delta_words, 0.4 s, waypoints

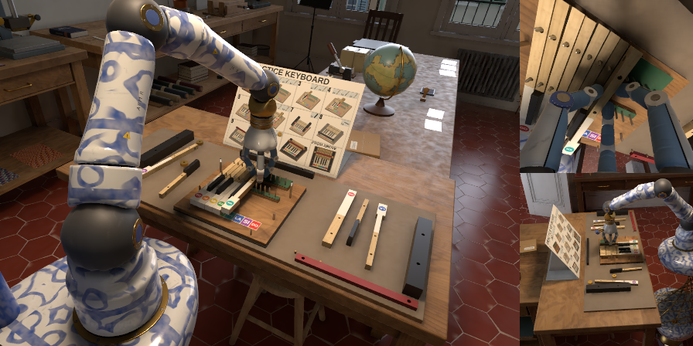R 24 516 783, 0 100 -1, 89 0 -46, 20, tips 0 -13 147, 16 12 147, -16 12 147. Base. Camera 585, 3 55 84, 100 -5 0

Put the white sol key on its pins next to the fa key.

R up 7 tipaway 0 open 14t500489499i507501500m495501500 B500500500
